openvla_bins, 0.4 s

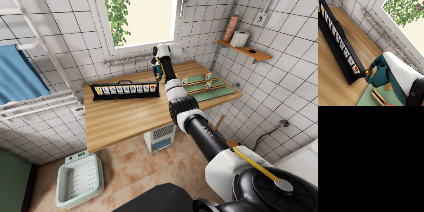R -8 -182 791, -2 70 72, -59 -59 56, 11, tips 15 28 124, 16 64 125, 7 45 63, -10 43 56, -22 42 51. Base. Camera 570, 2 -70 -72

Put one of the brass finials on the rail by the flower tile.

128 128 128 128 128 128 32 127 116 131 127 138 130 128 128 130 128 128 129 128 128 129 128 128 128
